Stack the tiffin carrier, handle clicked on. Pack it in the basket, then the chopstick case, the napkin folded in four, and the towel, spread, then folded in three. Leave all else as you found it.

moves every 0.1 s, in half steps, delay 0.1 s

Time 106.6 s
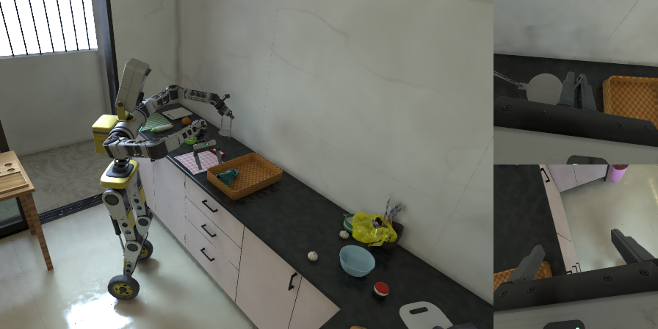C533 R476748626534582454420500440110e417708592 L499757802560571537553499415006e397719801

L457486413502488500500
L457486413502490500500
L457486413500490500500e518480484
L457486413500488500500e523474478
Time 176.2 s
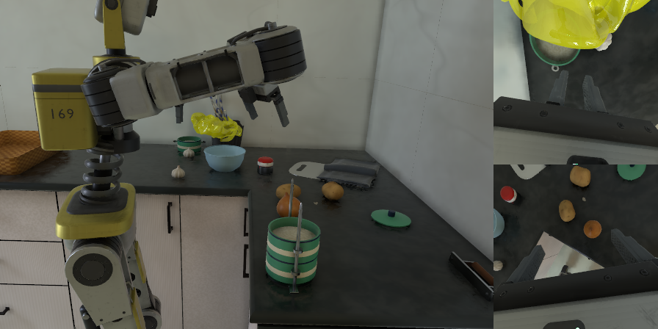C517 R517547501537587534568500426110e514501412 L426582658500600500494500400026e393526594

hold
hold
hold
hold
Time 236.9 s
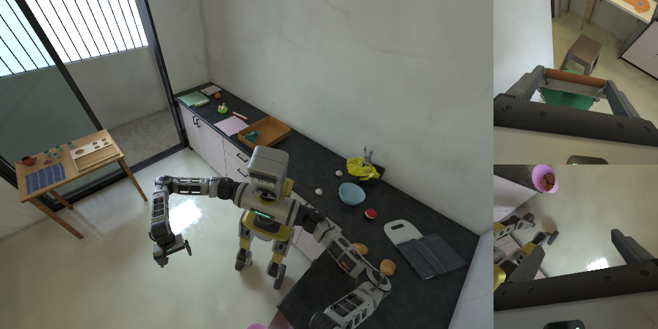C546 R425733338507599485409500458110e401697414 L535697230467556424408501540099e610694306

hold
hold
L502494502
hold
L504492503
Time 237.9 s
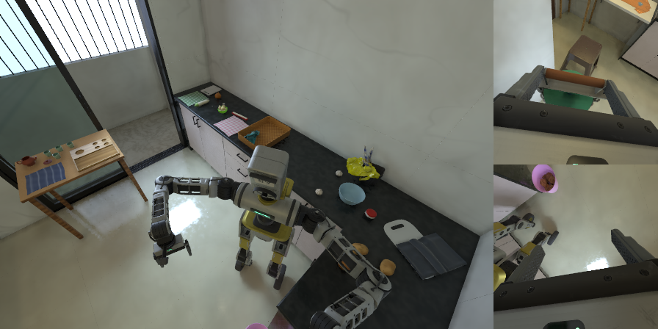C546 R425733338507599485409500458110e401697414 L535696230468555423408502540099e611694306

B500500513
B500500528
R502498500 B500500542
L506494501 B500500553
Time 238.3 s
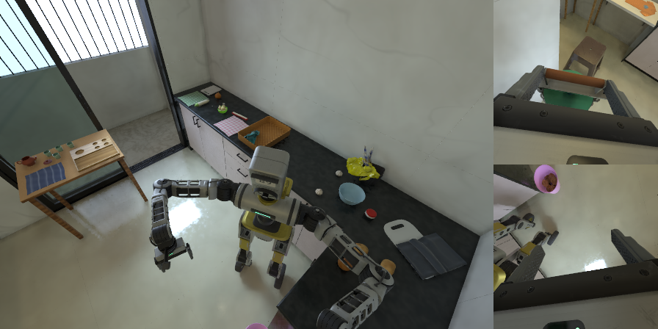C546 R429733332508599485412500453110e401697408 L545696231472555421406502534099e615694309

R502500500 L506494503 B500500562
R502500500 B500500568
B500500572
B500500572
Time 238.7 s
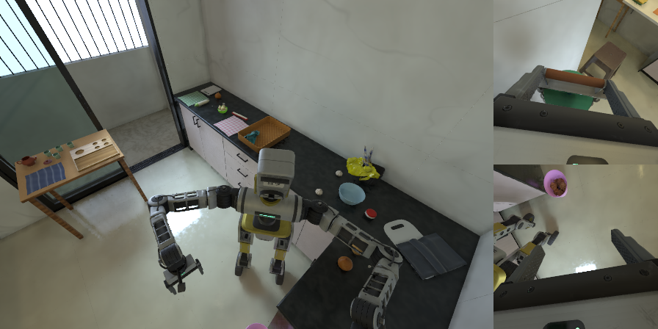C546 R446733314511599487422500437110e402697384 L579696237488555417401502516099e631694326

B500500569
B500500563
B500500555
B500500544
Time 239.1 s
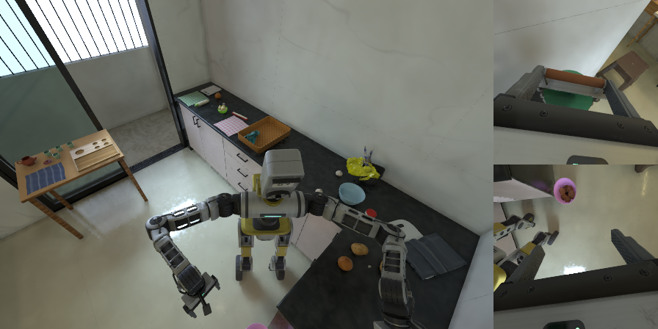C546 R466733298513599490437500422110e410697358 L612696250505555417400502495099e645694349

L496494501 B500500531
R496500501 B500500516
R494500503 L494494499 B498500507
B493500509
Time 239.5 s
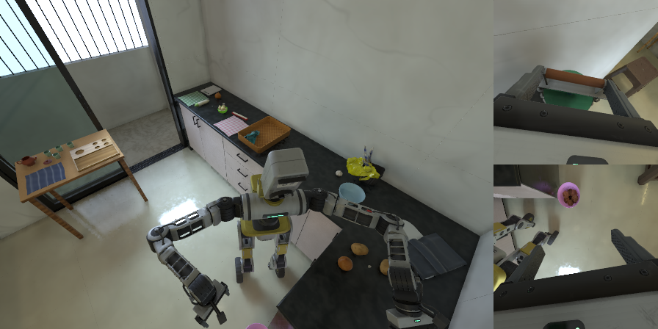C546 R475733294514599491443500418110e415697346 L624697257512555417401502487099e650694361

L497492504 B486500520
R503498504 L503492508 B478499533
B471499543
R500498502 L501492508 B464499552
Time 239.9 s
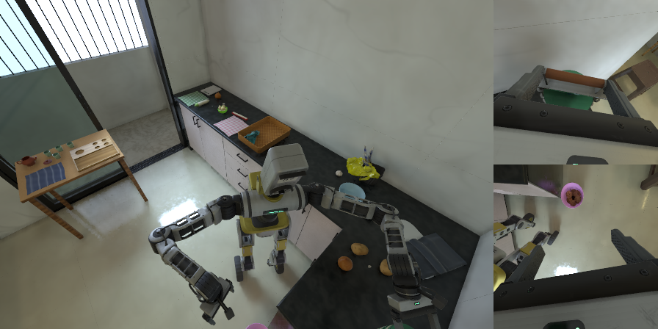C546 R482734297515599492449500414110e417697345 L634697271518555418402502480099e652694373

R500498502 B459498560
B455497567
L499492506 B451496572
B449496575
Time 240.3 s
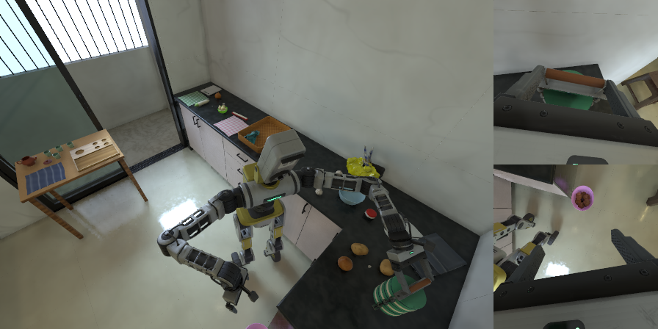C546 R500733308516599495467500406110e427697343 L653697311533555423407502462099e652694412

B447496577
B447496578
B448496577
B450497575
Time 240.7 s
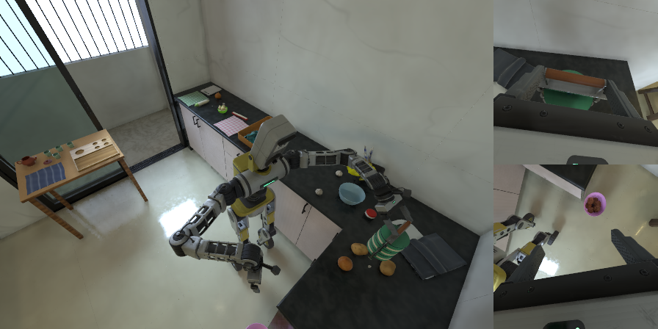C546 R518733326517599499490500401110e438697342 L666696366550555433419502441099e641695463

B452497570
B456497564
B461498557
L497494496 B467499549
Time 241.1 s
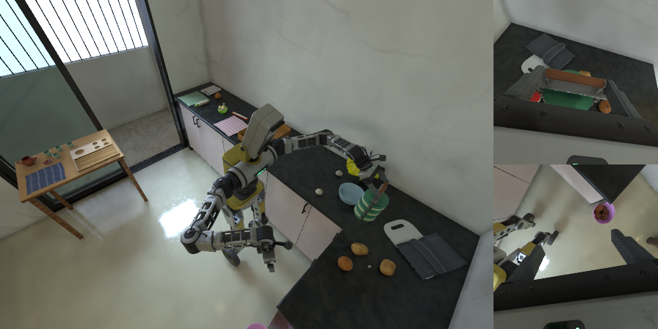C546 R530733345517599502510500401110e449697345 L667696415563555445433502426099e622694506

B474499539
R498500498 B481499529
L497494496 B488500518
B495500508
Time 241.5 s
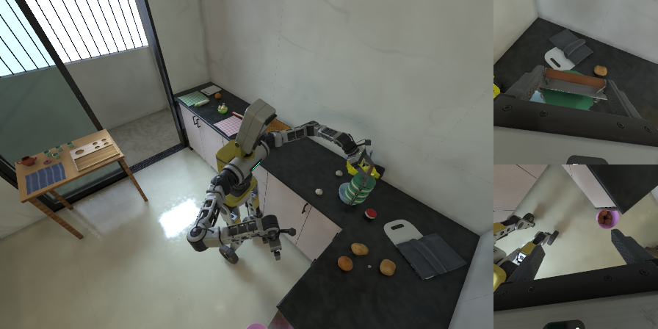C546 R534733355517599504521500402110e455697347 L663696440568555452441502419099e606694528

R498500498 L499496496
hold
hold
hold
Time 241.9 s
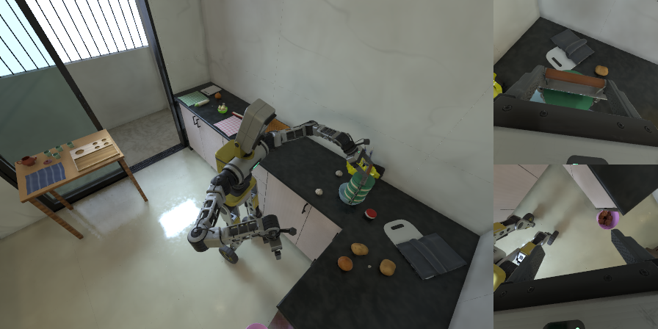C546 R535733355517599504522500402110e455697347 L663697440568555452442502419099e605694530

hold
hold
hold
B500500502
B500500507
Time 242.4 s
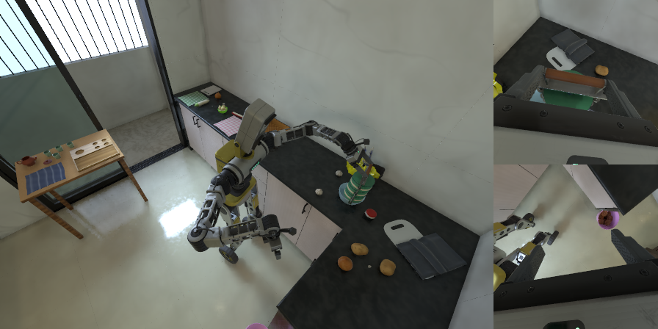C546 R535733355517599504522500402110e455697347 L663697440568555452442502419099e605694530

L498496502 B500500514
B500500522
L497494504 B499500530
B499500537
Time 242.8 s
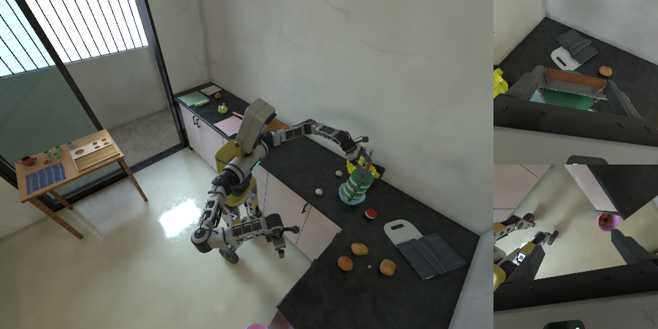C546 R541733358516599505527500404110e464697345 L664697449571555456446502416099e600695537

R500498502 B499500544
L498494502 B500500550
B499500556
L498494502 B499500562
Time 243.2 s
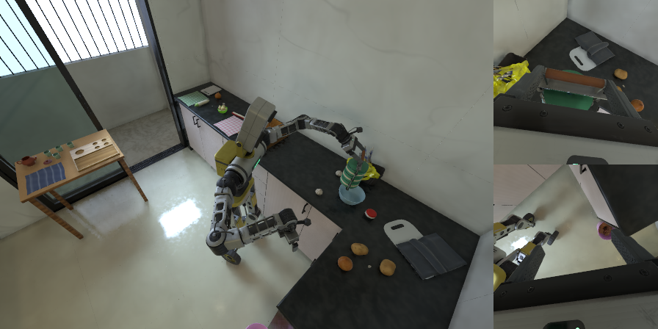C546 R554733365516599507538500408110e477697343 L665697470576555465457502410099e593695549

L496494503 B499500567
B499500571
R500500500 B499500575
B499500578
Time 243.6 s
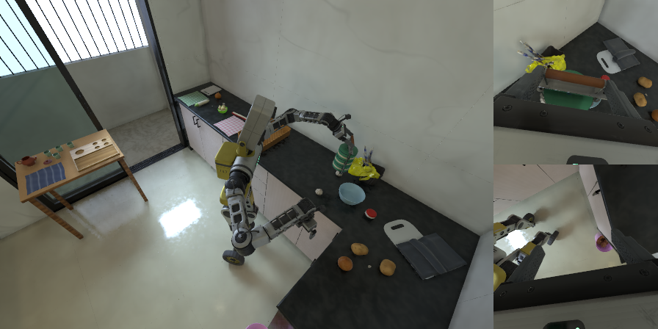C546 R574733380514599510556500417110e503697343 L662697506581555481476502403099e575695568

B499500580
B498500581
B498500583
L496492499 B499500583
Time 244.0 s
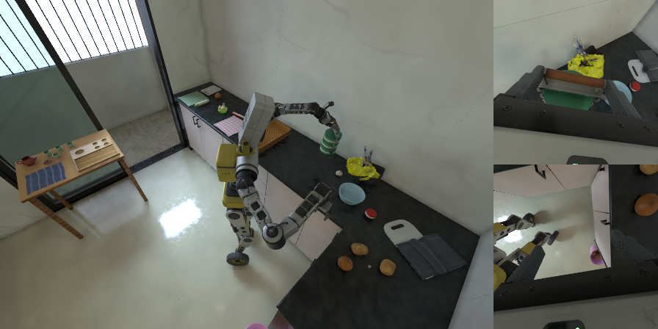C546 R593733403511599513574500433110e534697350 L648697547583555501500502400099e549695586

B499500582
R498500500 B499500581
B498499580
B498499577
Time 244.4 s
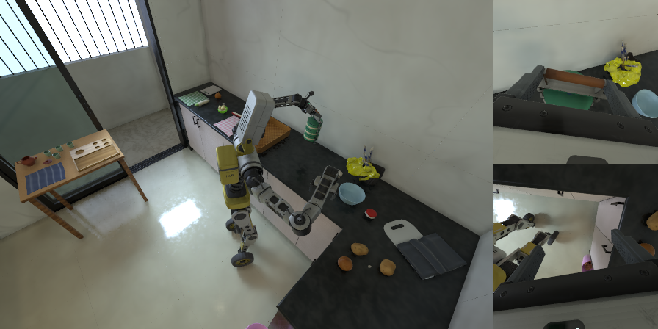C546 R607733431507599515589500454110e562697365 L624697584581555522525502403099e518695597

B499500573
B500500569
B499500565
B499500559
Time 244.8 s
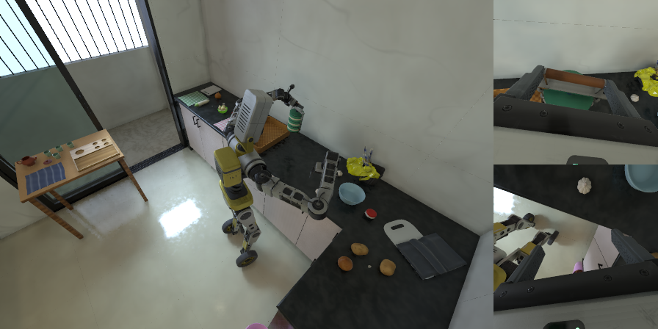C546 R613733458504599516597500475110e584697384 L595697611574555539546502411099e489695600

B499500553
L501494496 B499500548
R501500496 B499500541
L501494496 B500500534
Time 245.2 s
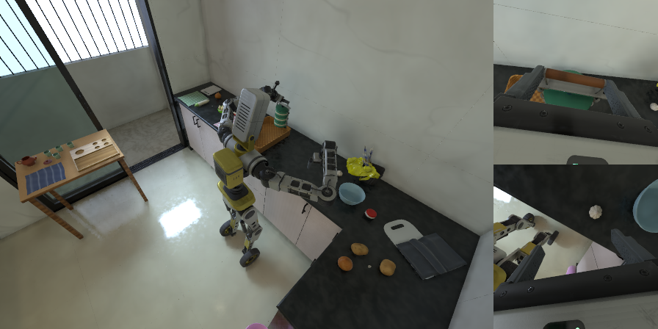C546 R613733479501599517600500491110e597697401 L570697627566555551560502420099e468695598

B500500527
B500500520
L501494496 B500500511
R501500496 B500500504
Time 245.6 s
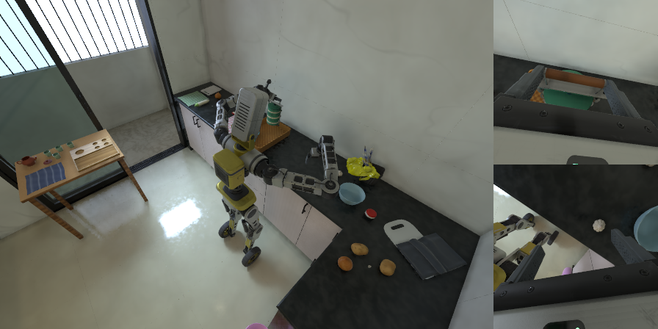C546 R612733490500599517600500500110e603697411 L557697633561555556567502425099e457695596

R501500496
L501494496
hold
hold
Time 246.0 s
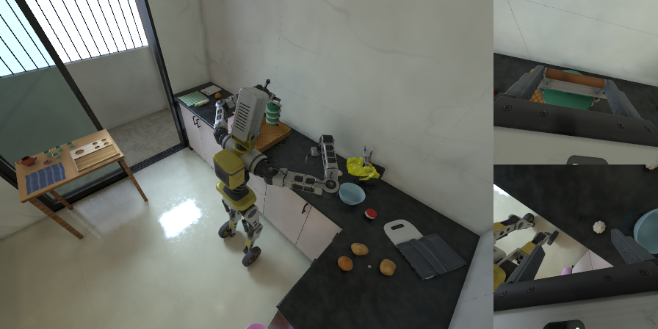C546 R612733490500599517600500501110e603697411 L556697633561555557567502426099e456695596

R500498500502500500500 L498496498
R509488505514502500500 L502500500
R519476513529506498500 L507504507
R528466518543508498500 L517510512
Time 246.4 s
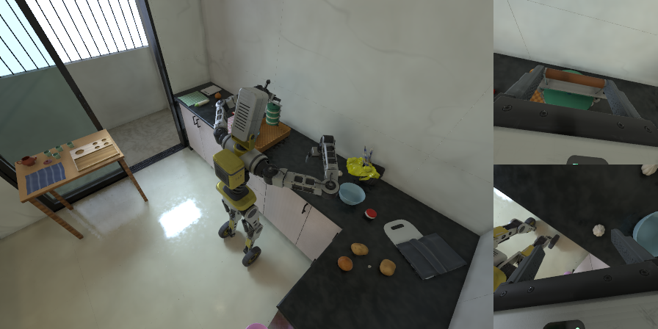C546 R613732491500597524600500500110e603698410 L557698634561555557567502426099e456695596

R533460523549510498500 L524518519
R530464520542510500500 L533530529
R520472515533506498500 L540536536
R511484508518502498500 L547544541
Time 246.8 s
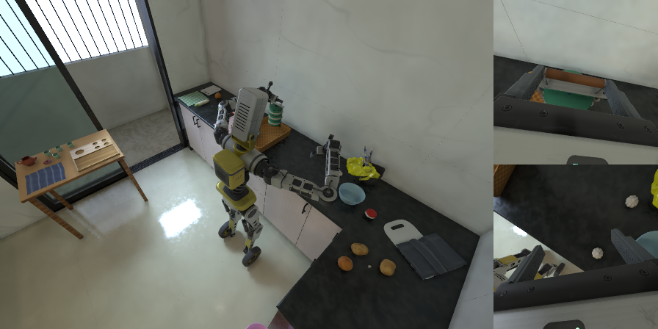C546 R620724496504585553600500493110e599700401 L563704640561555557567502426099e461697596

L549546543500500498500
L545542540
L538534535
L531524524
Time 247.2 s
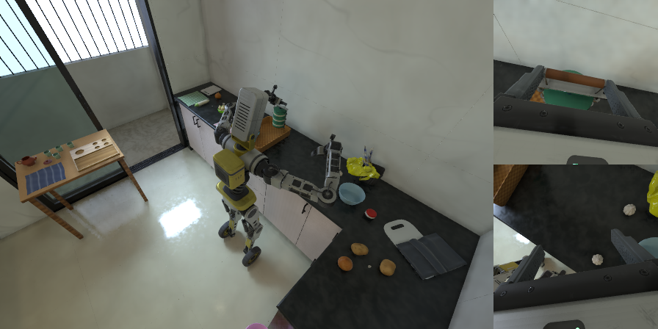C546 R621723497504582557600500492110e597701399 L573715649562555557567501426099e472701596

L522516517500500500500
L511506508
hold
hold
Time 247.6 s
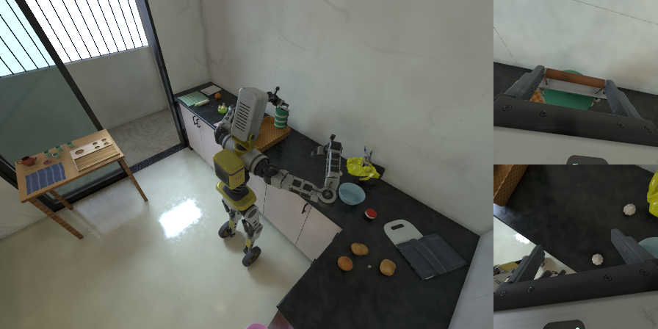C546 R621723497504582557600500492110e597701399 L578719653561555556567501426099e479703594

hold
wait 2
R499500496 L500492498
L501490496
L501490496e498492500
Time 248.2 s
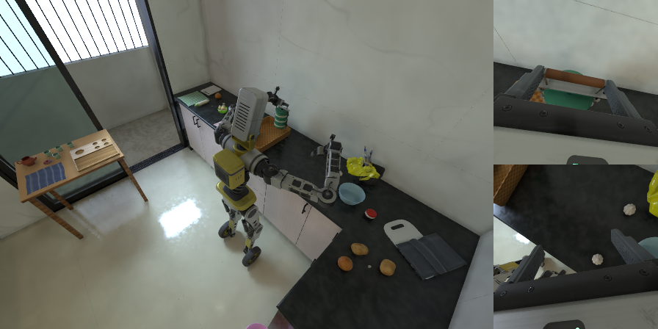C546 R621723496504582557600500492110e597701399 L578719653561556556567501426099e479703594

R498498498 Le500490502
hold
hold
hold
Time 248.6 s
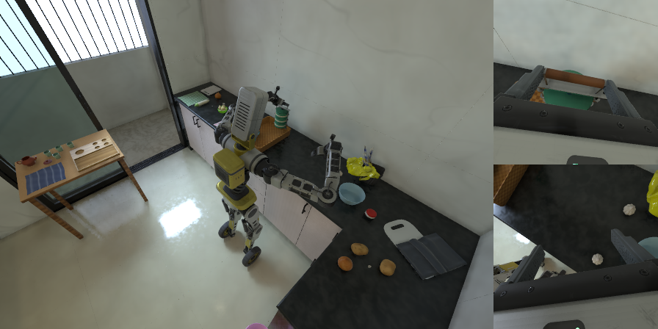C546 R620722496504582557600500492110e597700399 L578718653561555556567501426099e479702594

hold
hold
L498494498
L494500503
L487508508
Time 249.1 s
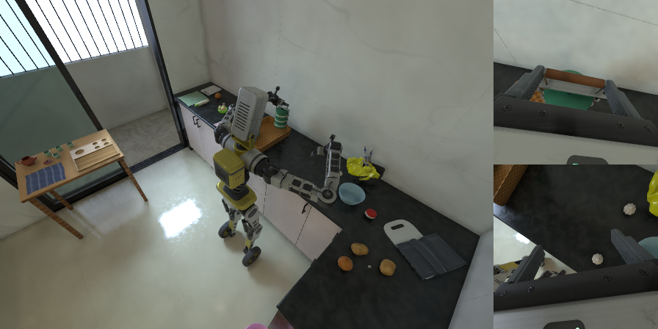C546 R620723496504582557600500492110e597700399 L578719653561555556567501426099e478702594

L482520514
L482532516
L487548510
L494556503
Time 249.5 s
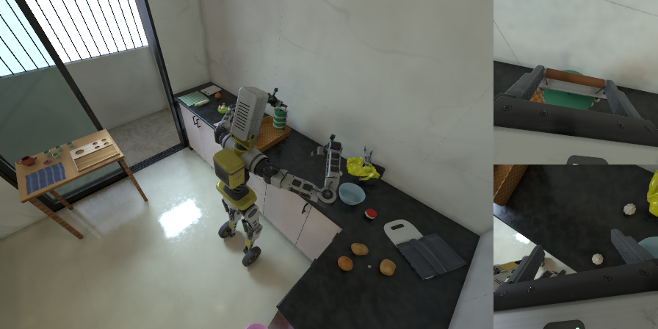C546 R620723496504582557600500492110e597700399 L574726656561555556567501426099e475706595

L499554496
L501544496
L499532496
L498522498
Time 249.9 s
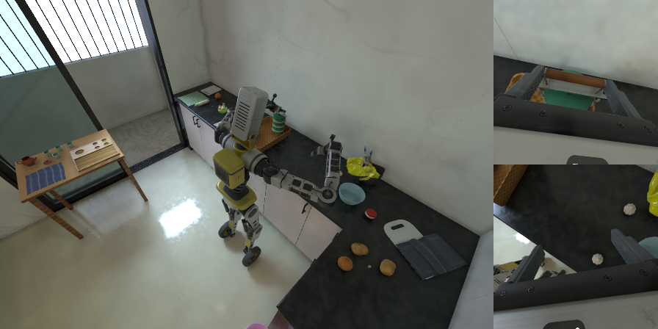C546 R620723496504582557600500492110e597700399 L574738656561555556567501426099e475711595

L498516498
L500512498
L499506496500500498500
L498498498
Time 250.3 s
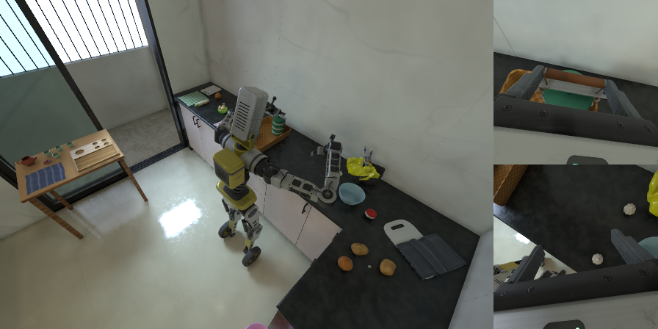C546 R620723496504582557600500492110e597700399 L574743656561555556567501426099e475713595

hold
hold
L500500498500500500514
hold
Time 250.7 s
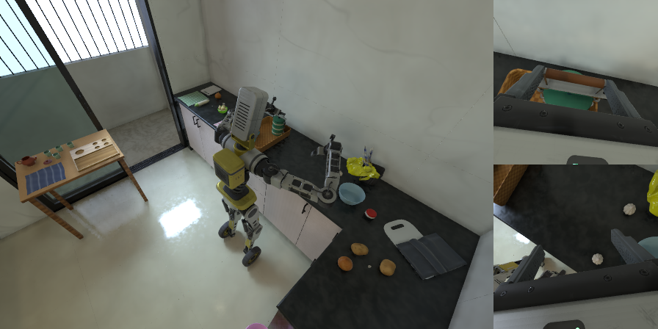C546 R620723496504582557600500492110e597700399 L574743656561555556567501426099e475713595

hold
hold
hold
hold
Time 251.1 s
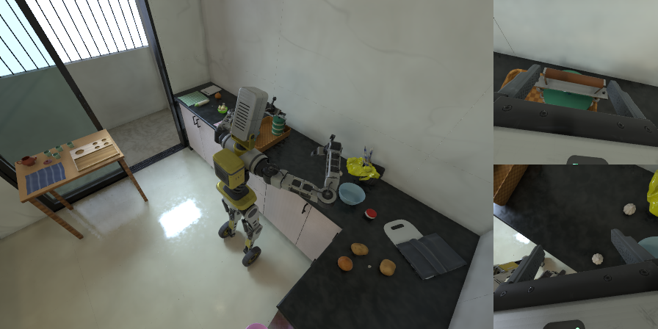C546 R620723496504582557600500492110e597700399 L574742656562555556567501426110e475713594

L498500500
L489484490e485488506
L480466481e469480508
L473448476
L467442475
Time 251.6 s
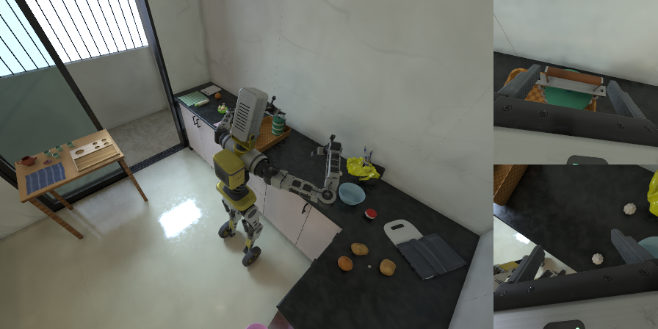C546 R620723496504582557600500492110e597701399 L572739654562555557567501426110e472711595

L445460476493504509500
L420492481487510519500
L407536490482516526500
L403574499480518532500
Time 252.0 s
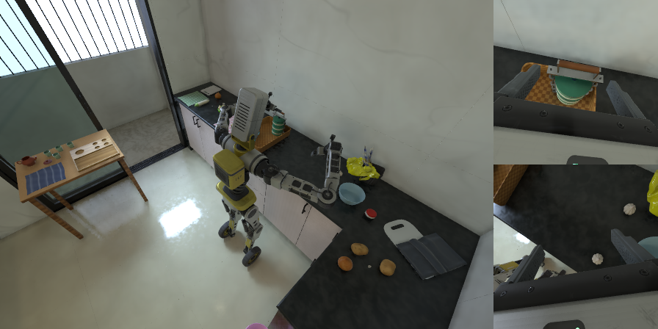C546 R620723496504582557600500492110e597701399 L558732649559563550564502423110e456707596

L403592503477518533500
L402594505477518533500
L403590503480518532500e470504496
L403588503480518532500
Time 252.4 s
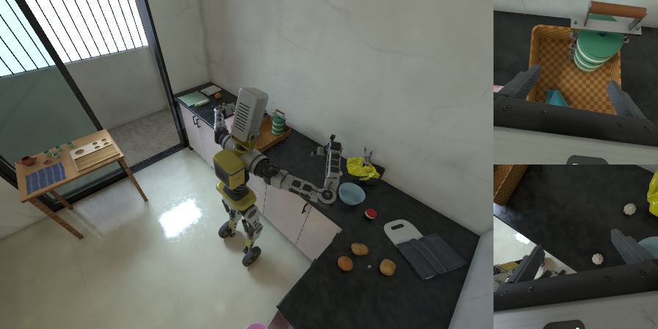C546 R620723496504582557600500492110e597701399 L536751649546583531551503414110e448709595

R500500500 L407582504480516530500
L415576503482514528500
L435556503487512522500
L458536500490508515500
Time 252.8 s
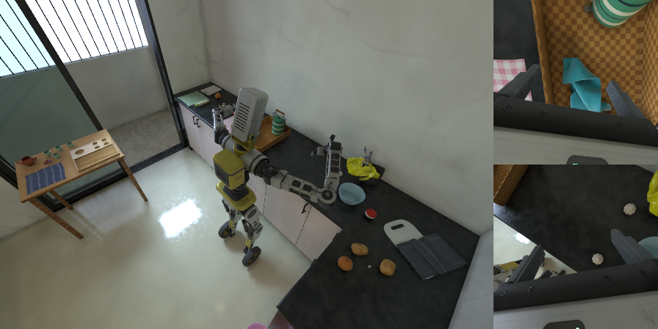C546 R620723496504582557600500492110e597701399 L519766650532593516542501409110e446711595

L480518499495504507500
hold
hold
hold
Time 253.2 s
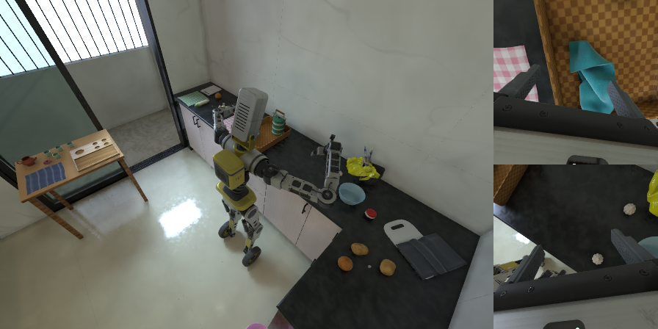C546 R620723496504582557600500492110e597701399 L513771650526596510538500407110e446712595

hold
L500500500
L500502502
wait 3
L518518502500498500460
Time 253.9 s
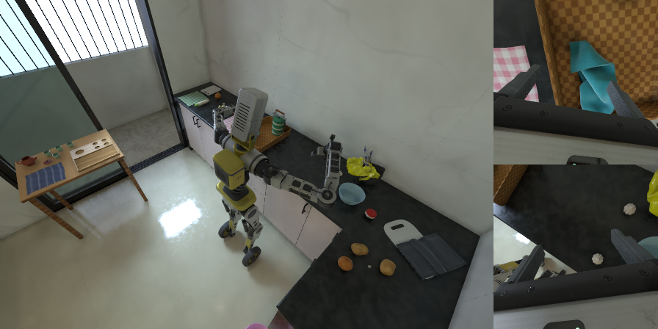C546 R620723496504582557600500492110e597701399 L513772650526596511538500407110e447712595

L532538504500496500460
L534550503500494500460
L526552501500496500460
L516552502500498500466
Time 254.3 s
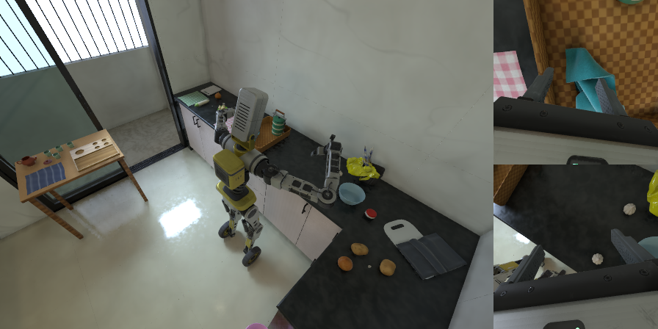C546 R620723496504582557600500492110e597701399 L519780651526596511541500409055e452715595

L506550501
L502546500
L500540500
L500526500
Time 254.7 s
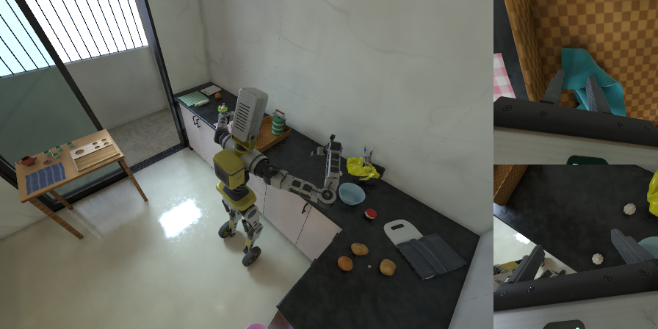C546 R620723496504582557600500492110e597701399 L520791651526596511541499409036e457720595

hold
hold
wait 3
L500502500
L500506500
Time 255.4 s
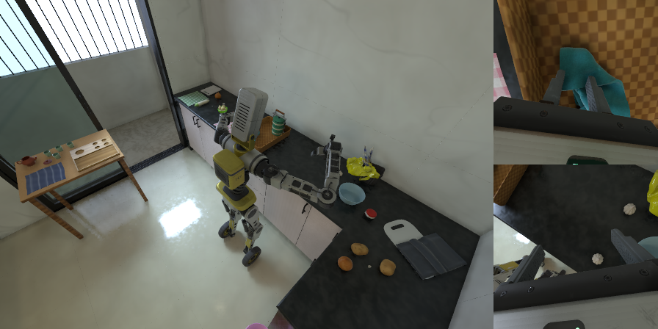C546 R620723496504582557600500492110e597701399 L521793651526596511541500409036e458722595

L500512500
L500512500
L500512500
L500512500
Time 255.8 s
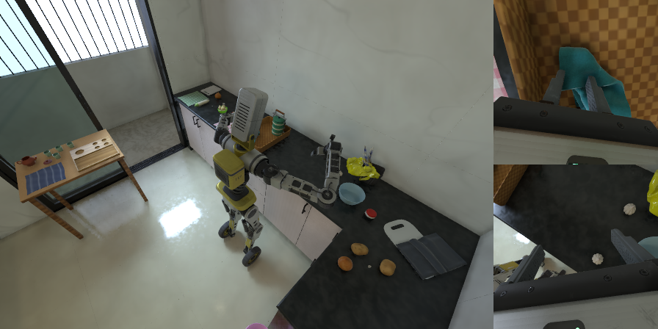C546 R620723496504582557600500492110e597701399 L521795651526596511541500409036e458723595

L500512500
L500514500
L500516500
L500500500
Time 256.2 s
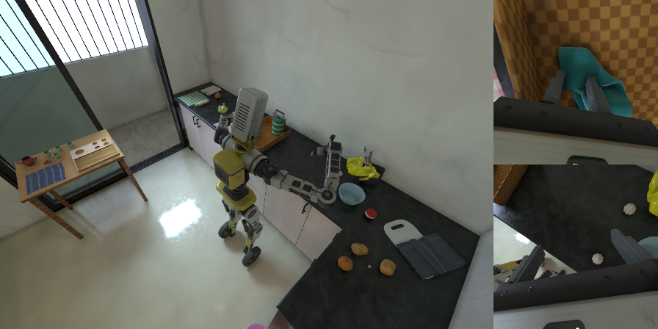C546 R620723496504582557600500492110e597701399 L521796651526596511541499409036e459724594

hold
hold
hold
hold
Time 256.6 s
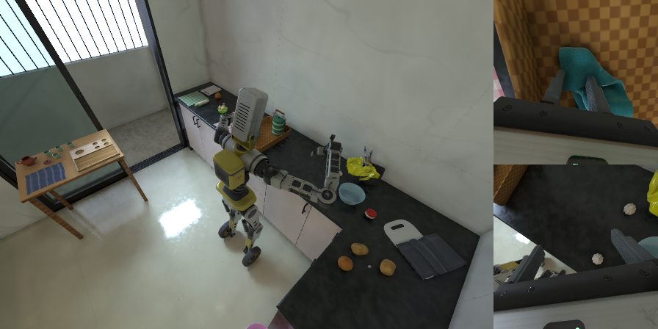C546 R620723496504582557600500492110e597701399 L521796651526596511541499409036e459723594

hold
L498502500500500500490
L498502500500500500490
L500504500502500502490
L500504500502500502490
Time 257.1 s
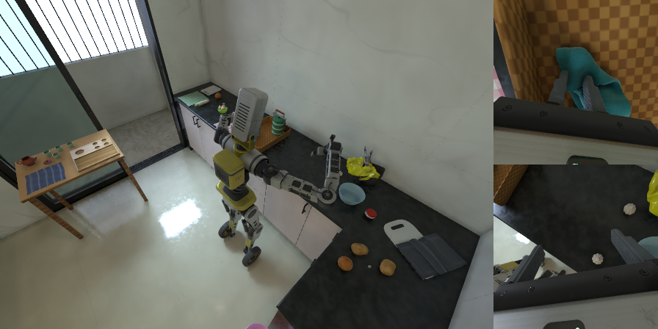C546 R620723496504582557600500492110e597701399 L521796651526596511541500409017e459723594

L500502500500500500491
L498502502500500500492
L498502502500500500495
L498502502500500500495
